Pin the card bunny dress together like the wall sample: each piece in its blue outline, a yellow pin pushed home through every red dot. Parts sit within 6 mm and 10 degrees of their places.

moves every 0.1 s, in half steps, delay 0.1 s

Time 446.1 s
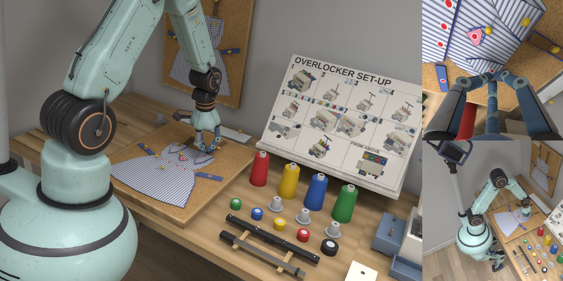C530 R506659517508599508551489585004t500491646i509505648m490506647e470524475

hold
hold
Rm512497494
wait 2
Rt500506497i484495491m516494491
Rt500515491i474489482m526489482
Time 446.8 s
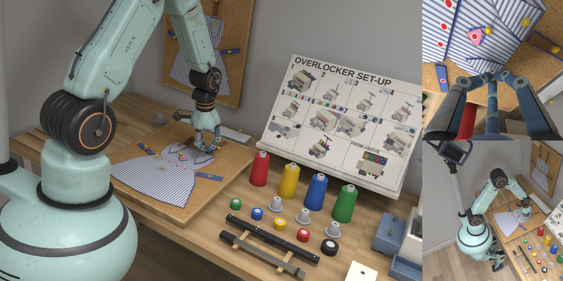C530 R506659517508599508551489585004t500491646i509506648m490506647e470524475

Rt500524484i465483470m535483470
Rt500524483i464482467m537482467
Rt500523484i464482467
Rt500521485i470481471m530481472
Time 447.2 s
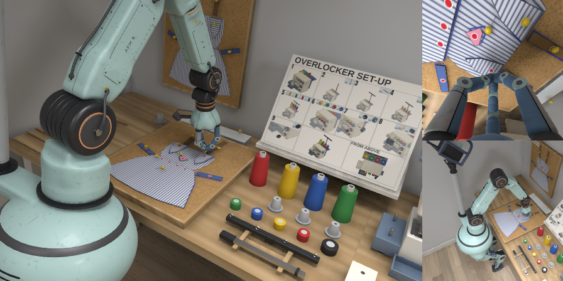C530 R506658517508599508551489585000t500497643i504506645m495505645e470524475

Rt500519486i472481473m527481474
Rt500516490i476483479m524484480
Rt500499501i496495497m504496497
R498504499i495495497
R498508499499500502500m505496497
R500510497t500502499i494495496m506496496
R501512498498500503500t500501499i495496497m505496497
